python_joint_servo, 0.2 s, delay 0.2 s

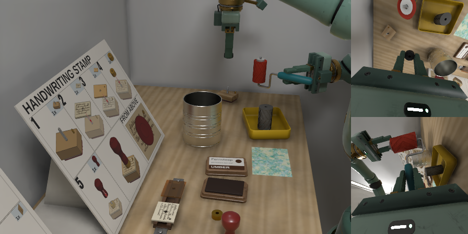R joints -24 18 -5 134 100 -41 -154, 347 -100 945, 64 77 0, 1 0 -100, 21. L joints 117 1 -112 76 140 -89 121, 504 -29 1011, 1 0 -100, -46 89 -1, 25. Torso joints 314. Base. Camera -19 1025 1361, 50 -75 -43, -83 -55 -1
right.servo_j([-0.428, 0.315, -0.091, 2.345, 1.743, -0.708, -2.694])
right.gripper.move(0.021)
left.servo_j([2.039, 0.019, -1.960, 1.322, 2.442, -1.548, 2.119])
left.gripper.move(0.025)
torso.move(0.314)
base.move(0.000, 0.000, 0.000)

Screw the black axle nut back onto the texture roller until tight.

right.servo_j([-0.428, 0.314, -0.090, 2.345, 1.745, -0.708, -2.697])
right.gripper.move(0.000)
left.servo_j([2.133, -0.065, -1.997, 1.384, 2.513, -1.472, 2.464])
left.gripper.move(0.000)
